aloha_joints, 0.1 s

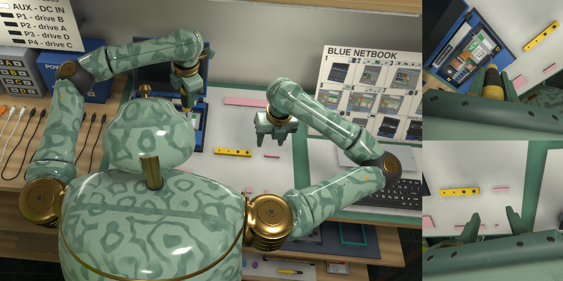R joints 105 65 -71 129 147 -129 102, 419 -268 971, 6 2 -100, 17 -98 -1, 52. L joints 121 7 -87 80 146 -120 59, 515 -15 1016, 1 -1 -100, -83 -56 0, 29. Torso joints 209. Base. Camera -246 -124 1842, 60 3 -80, 8 -100 3
[2.114, 0.126, -1.520, 1.392, 2.551, -2.093, 1.025, 0.26, 1.831, 1.128, -1.236, 2.244, 2.560, -2.255, 1.773, 0.47, 0.209, 0.000, 0.000, 0.000]

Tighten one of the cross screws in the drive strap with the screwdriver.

[2.036, 0.126, -1.418, 1.413, 2.539, -2.217, 0.649, 0.00, 1.833, 1.127, -1.236, 2.243, 2.561, -2.256, 1.775, 0.47, 0.209, 0.000, 0.000, 0.000]
